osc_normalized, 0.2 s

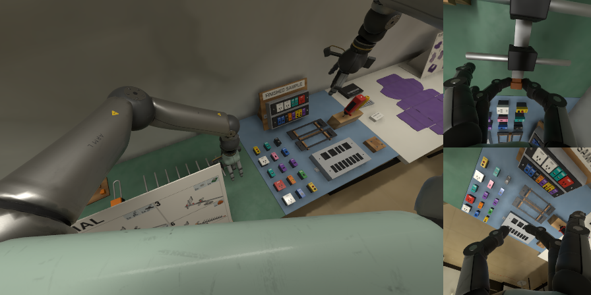R 631 -480 415, 0 0 -100, 86 -51 0, 27, tips 0 -23 145, 23 93 137, 0 21 146, -23 102 129. L 479 -71 110, 8 -5 -100, 93 37 6, 13, tips 0 15 144, 23 -77 145, 0 -15 146, -23 -78 145. Base. Camera 124 -9 848, 52 -3 -85, -7 -100 0

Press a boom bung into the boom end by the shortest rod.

[0.000, 0.000, 0.000, 0.000, 0.000, 0.000, 0.57, 0.000, 0.000, 0.000, 0.000, 0.000, 0.000, 0.000, 0.000, 0.000, 0.000, 0.000, 0.000, -0.012, 0.001, -0.003, 0.000, 0.000, 0.000, 1.00, 0.000, 0.000, 0.000, 0.000, 0.000, 0.000, 0.000, 0.000, 0.000, 0.000, 0.000, 0.000, 0.000, 0.000, 0.000]
